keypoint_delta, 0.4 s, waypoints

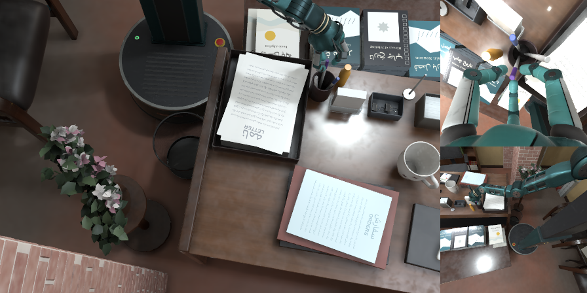R 268 1281 654, 18 96 -21, -98 19 6, 27, tips 0 -21 151, 19 11 152, -19 11 151. Camera 2159, -4 96 29, 100 4 0

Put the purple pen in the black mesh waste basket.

R500510498495501501505499500t500502501i497499501m503499501
